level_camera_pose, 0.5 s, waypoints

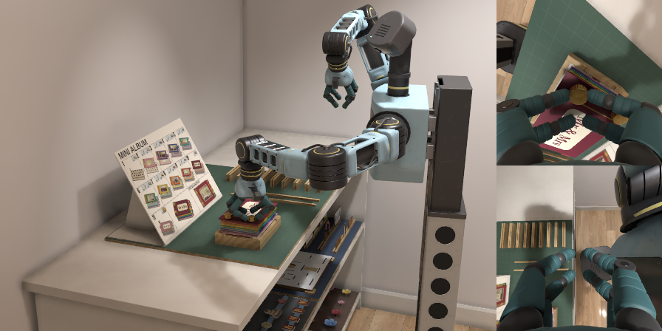R 292 491 2111, 17 88 45, 93 0 -36, 11, tips 19 -13 130, 19 14 131, -19 14 131, -19 -14 131. L 1 766 1806, -2 100 9, -98 0 -21, 17, tips 19 15 109, 19 -17 109, -19 -12 107, -19 12 107. Base. Camera 1669, 0 32 95, 100 0 0
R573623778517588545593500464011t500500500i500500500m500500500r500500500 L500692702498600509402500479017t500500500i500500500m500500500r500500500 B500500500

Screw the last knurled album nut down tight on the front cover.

Rm500499500r500501500 L504691701505600509413500550001t500497498i500505497
